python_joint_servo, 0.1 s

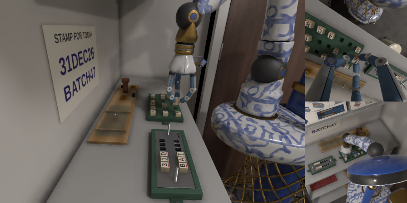R joints -25 5 -13 125 2 49 -80, 390 70 88, 1 0 -100, -1 100 0, 17, tips 0 -16 147, 15 9 147, -14 8 146. Torso joints 478. Base. Camera 492 611 307, -3 -91 -40, -100 0 5
arm.servo_j([-0.429, 0.088, -0.228, 2.189, 0.028, 0.859, -1.394])
arm.gripper.move(0.017)
arm.move_thumb(0.000, -0.016, 0.147)
arm.move_index(0.015, 0.009, 0.147)
arm.move_middle(-0.014, 0.008, 0.146)
torso.move(0.478)
base.move(0.000, 0.000, 0.000)

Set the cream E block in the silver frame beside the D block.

arm.servo_j([-0.491, 0.145, -0.173, 2.088, 0.035, 0.905, -1.279])
arm.gripper.move(0.002)
arm.move_thumb(0.000, -0.013, 0.145)
arm.move_index(0.010, 0.006, 0.145)
arm.move_middle(-0.011, 0.006, 0.145)
